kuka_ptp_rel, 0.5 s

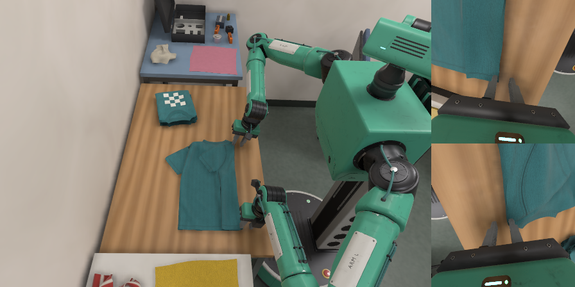R joints 68 53 -99 135 -133 81 -2, 406 -192 20, 25 0 -97, 97 0 25, 26. L joints 65 54 -96 136 47 -81 -4, 399 200 22, 24 0 -97, -97 1 -24, 26. Torso joints 627. Base. Camera 570 647 999, -5 -65 -76, -100 2 5

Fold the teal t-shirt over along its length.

R: PTP_REL {A1 3.62, A2 0.82, A3 1.41, A4 2.55, A5 10.43, A6 1.84, A7 -0.46}
L: PTP_REL {A1 2.52, A2 0.98, A3 2.41, A4 2.55, A5 10.33, A6 -2.80, A7 -0.81}
L: GRIP(29.1)
